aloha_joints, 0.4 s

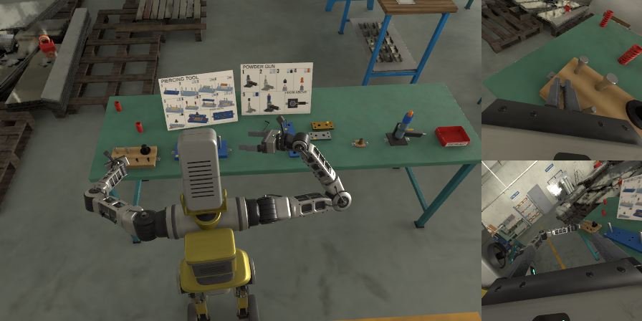R joints 24 80 29 130 -40 59 10, 288 -182 500, 37 91 -20, 83 -42 -36, 110. L joints 71 53 -102 66 16 -33 -85, 642 483 45, 77 36 -53, 43 -90 1, 9. Torso joints 468. Base. Camera -591 -47 1518, 61 -8 -79, -13 -99 -1
[1.247, 0.928, -1.779, 1.150, 0.279, -0.582, -1.480, 0.08, 0.418, 1.395, 0.513, 2.265, -0.700, 1.023, 0.177, 1.00, 0.468, 0.000, 0.000, 0.000]

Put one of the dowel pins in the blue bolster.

[1.377, 1.009, -1.791, 1.285, 0.420, -0.651, -1.634, 0.00, 0.418, 1.394, 0.514, 2.265, -0.701, 1.024, 0.178, 1.00, 0.468, 0.000, 0.000, 0.000]
